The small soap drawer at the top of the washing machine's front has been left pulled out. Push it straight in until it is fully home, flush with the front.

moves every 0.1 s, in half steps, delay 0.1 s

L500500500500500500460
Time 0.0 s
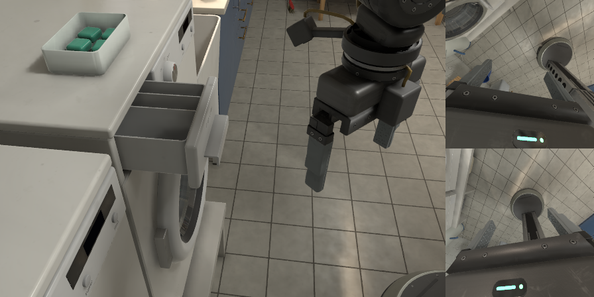C541 R630589467500600500580500559110e680481485 L537583340500600500581500559110e572474379

L495506511502500504460
L488514531501500510460
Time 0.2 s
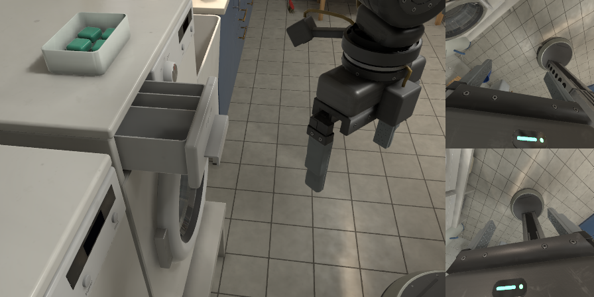C541 R629589467500600500580500559110e680481485 L536584341499600500580501559107e572474379

L477524556502500516460
L466534579503500523460
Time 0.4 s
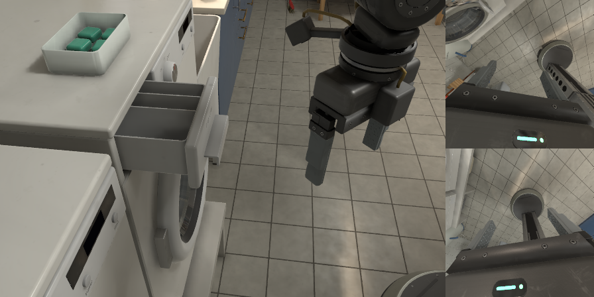C541 R629589467500600500580500559110e680481485 L535585344496600500580503559086e572474380

L459540594505500527460
L454544597505500529460e488520547
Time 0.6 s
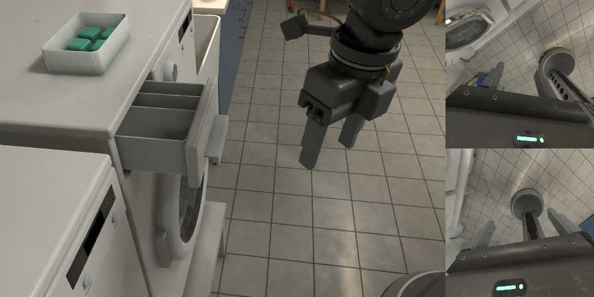C541 R630589467500600500580500559110e680481485 L531589352488599502580509559057e572475383

L450544601504500531460e486526551
L448546601504500533465
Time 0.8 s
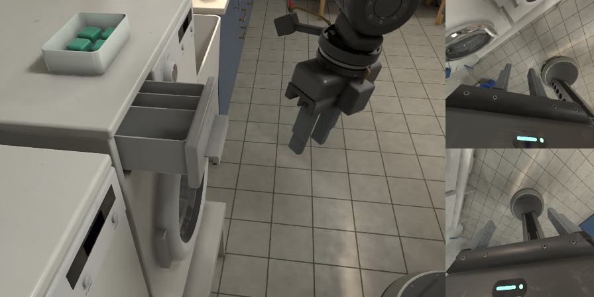C541 R630589468500600500580500559110e680481485 L527593362478598503579516560028e571477388

L446544598504500533500
L442542598506500531500
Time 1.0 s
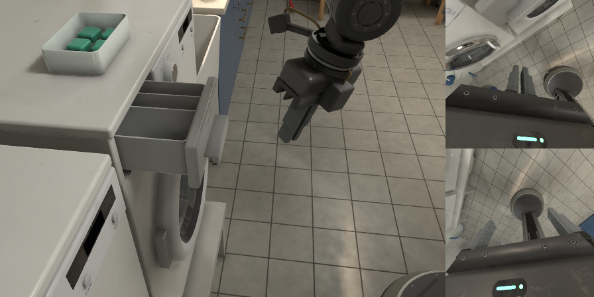C541 R629589467500600500580500559110e680481485 L522598372468594504577524560000e569480394

L435540593506500531500e480554568
L429536586504500531500e482558566
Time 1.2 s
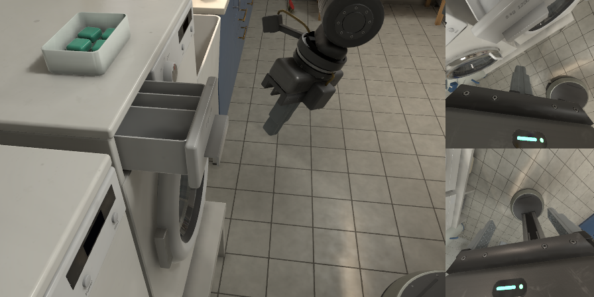C541 R630589468500600500580500559110e680481485 L514603384456589507573532561000e566488405

L427528570505502529500e485556557
L428518550505502525500e485550541
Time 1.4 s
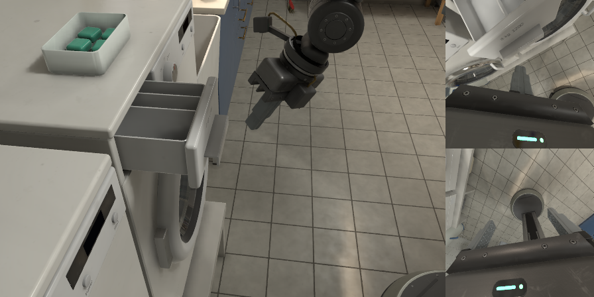C541 R629589468500600500580500559110e680481485 L507607391447585508570538561000e564494411

L428508528504500519500e483538520
L428500516503500512500
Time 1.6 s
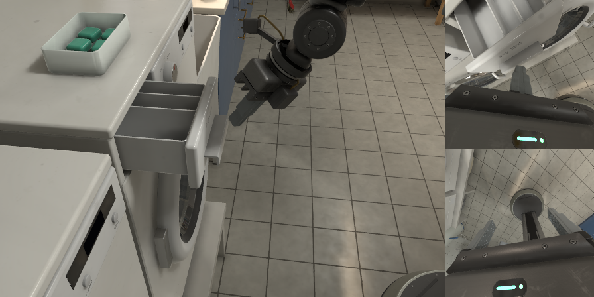C541 R629589468500600500580500559110e680481485 L500608395442581509567542561000e563498414

L422498511501500510500
L416500512501500512500
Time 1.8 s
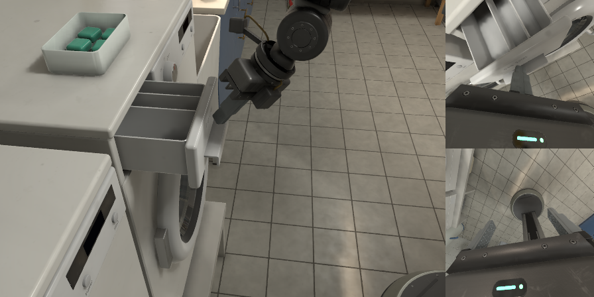C541 R630589468500600500580500559110e680481485 L495608395440579510566543562000e562499414

L408500513502500514500
L406500513502500514500
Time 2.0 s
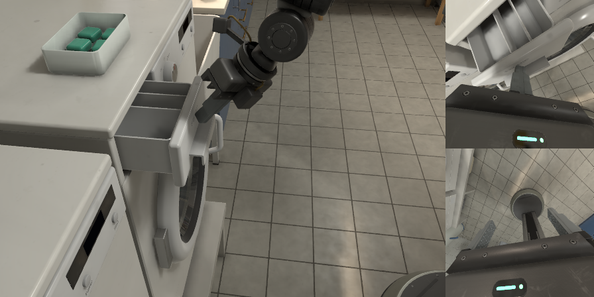C541 R630589467500600500580500559110e680481485 L486608397437577510564546562000e560502414

L414498512503500512500
L428498510501500510500
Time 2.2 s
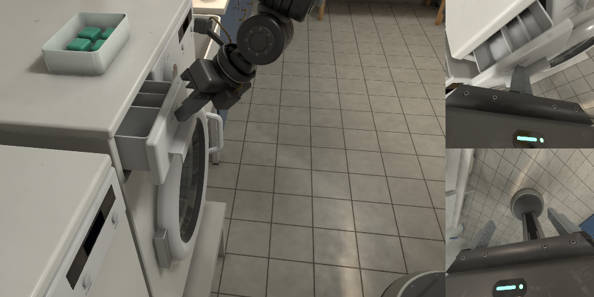C541 R630589468500600500580500559110e680481485 L477608398433574510562548562000e557506414

L443498507
L455498507500500504500
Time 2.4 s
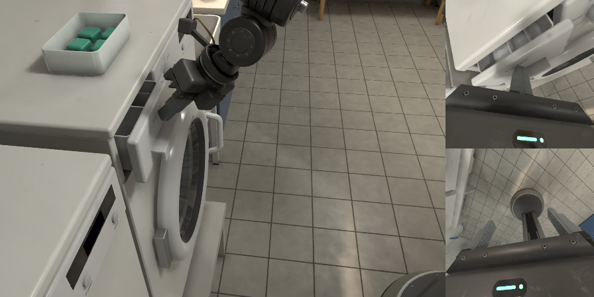C541 R629589468500600500580500559110e680481485 L470608399431572511561549562000e555510413

L465498506
L471498505
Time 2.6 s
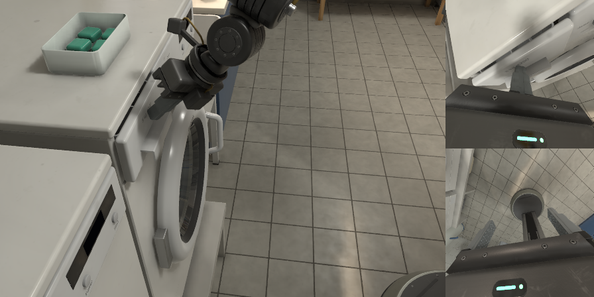C541 R630589468500600500580500559110e680481485 L465608400431571510560550562000e553513412

L475498505
L477500503
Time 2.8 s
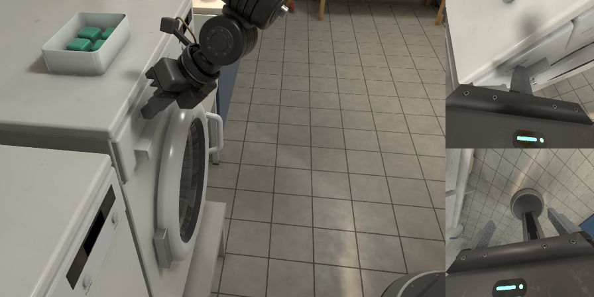C541 R630589467500600500580500559110e680481485 L463608400431571510561550562000e553513412

L479500504
hold
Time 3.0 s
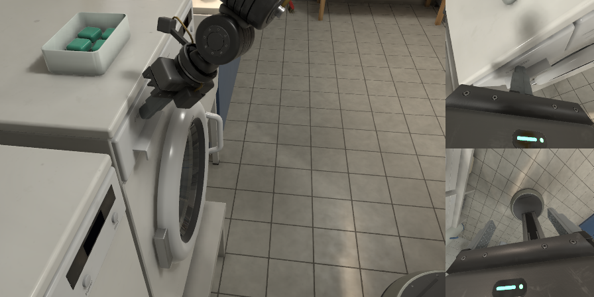C541 R630589467500600500580500559110e680481485 L462608400431572510561549562000e552514411

hold
hold
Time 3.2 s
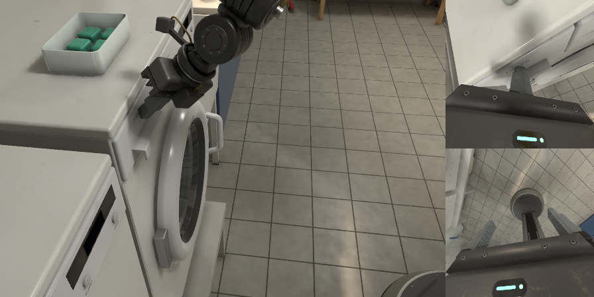C541 R630589467500600500580500559110e680481485 L462608400431572510561549562000e552515411

hold
L510496499502500504540
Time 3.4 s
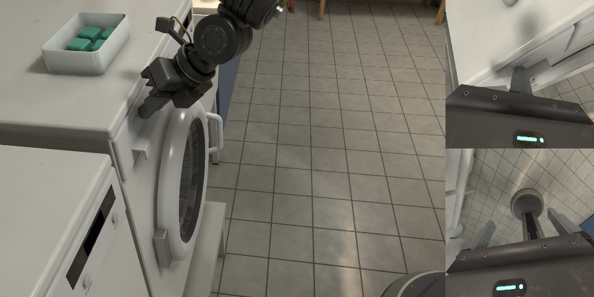C541 R630589467500600500580500559110e680481485 L462608400431572510561549562000e552515411

L535494494502500504540
L568490490500500502540
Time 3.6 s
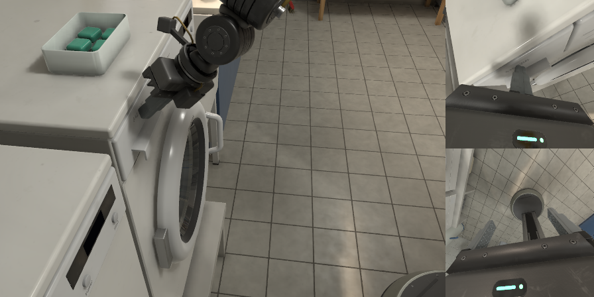C541 R630589467500600500580500559110e680481485 L463607400430571511560550562005e552514411

L594488487500500500540
L604482486500500500540
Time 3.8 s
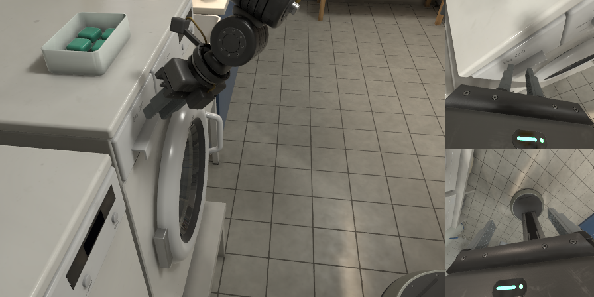C541 R629589468500600500580500559110e680481485 L470607399430571511560550562033e554511413

L598484486500500500540e531454508
L576490487500500500540
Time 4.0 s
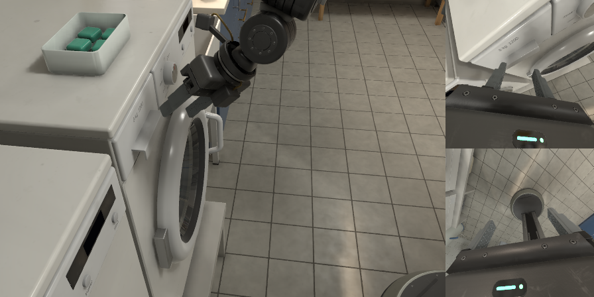C541 R630589468500600500580500559110e680481485 L480605398430571511560550562062e558506415

R498500500 L553496492500500498540
L527500495
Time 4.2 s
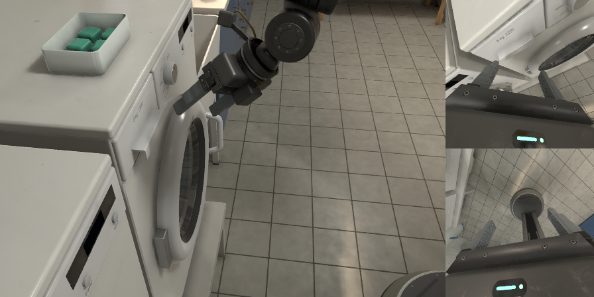C541 R630589467500600500580500559110e680481485 L488604397430570511560550562091e560502415

L510500499
hold
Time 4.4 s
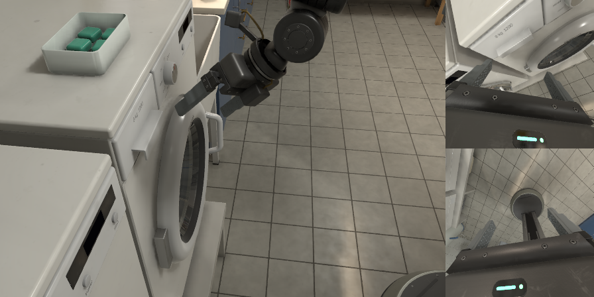C541 R629589467500600500580500559110e680481485 L490604396430571511560550562109e562501415

hold
hold
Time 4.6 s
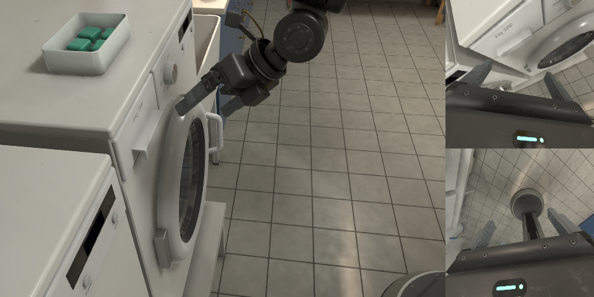C541 R630589468500600500580500559110e680481485 L490604396430571511560550562109e562500415

hold
hold
L500500500
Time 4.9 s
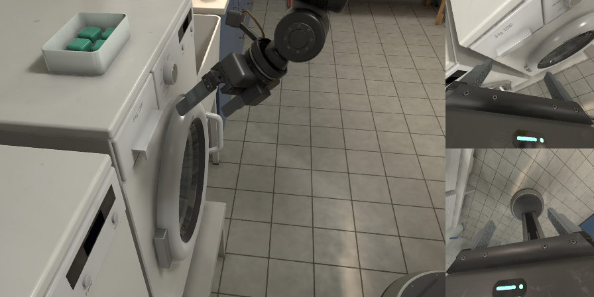C541 R630589468500600500580500559110e680481485 L490604396430571511560550562109e562500415

hold
hold
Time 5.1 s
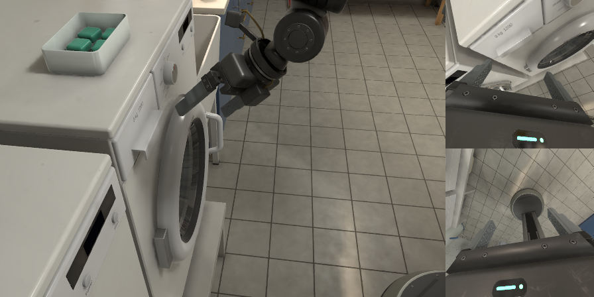C541 R629589468500600500580500559110e680481485 L490604396430571511560550562109e562500415

hold
hold
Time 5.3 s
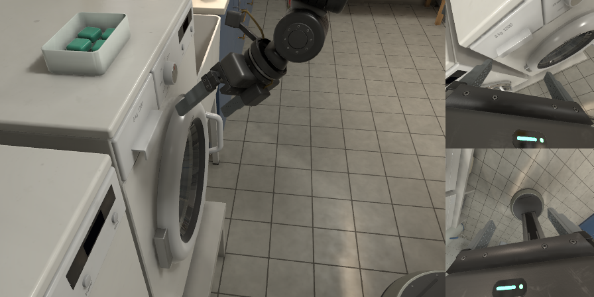C541 R630589468500600500580500559110e680481485 L490604396430571511560550562109e562500415

hold
hold
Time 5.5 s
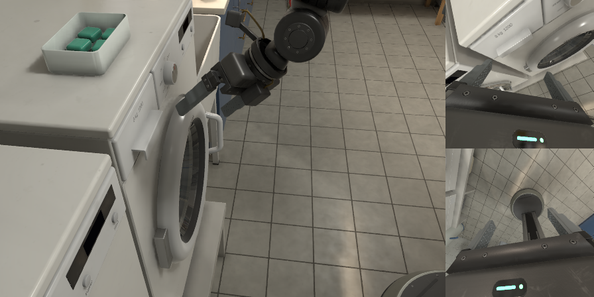C541 R630589468500600500580500559110e680481485 L490604396430571511560550562109e562500415

hold
hold
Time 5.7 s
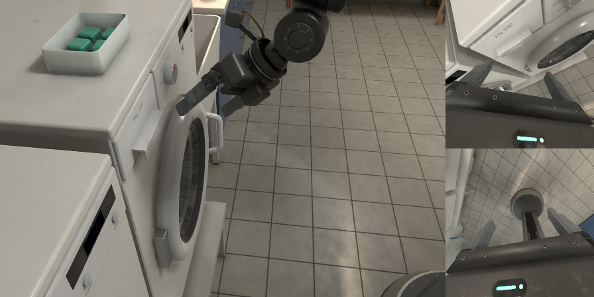C541 R630589468500600500580500559110e680481485 L490604396430571511560550562109e562500415

done
